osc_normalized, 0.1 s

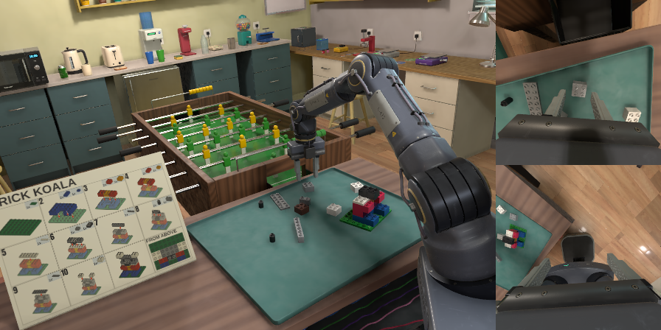R 376 -34 380, 0 0 -100, 0 -100 0, 110. L 521 535 59, 0 0 -100, 48 -88 0, 48. Base. Camera -637 341 642, 86 29 -41, 28 -96 -10

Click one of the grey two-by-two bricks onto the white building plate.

[0.000, 0.000, 0.000, 0.000, 0.000, 0.000, -1.00, 0.001, -0.002, -0.029, -0.001, 0.001, -0.015, 0.12, 0.000, 0.000, 0.000]
